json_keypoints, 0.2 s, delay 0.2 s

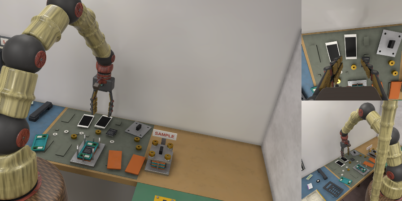R 639 130 91, -2 -1 -100, 31 -95 0, 65. Base. Camera -430 -691 883, 78 41 -47, 52 -85 12
{"arm": {"points": [641.0, 131.2, 211.2, 625.6, 170.3, 91.1, 652.2, 89.8, 91.4]}, "base": [0.0, 0.0, 0.000]}

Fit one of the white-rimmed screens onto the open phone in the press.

{"arm": {"points": [675.6, 146.4, 169.6, 662.1, 186.9, 49.7, 687.7, 105.9, 49.6]}, "base": [0.1, 0.0, 0.000]}
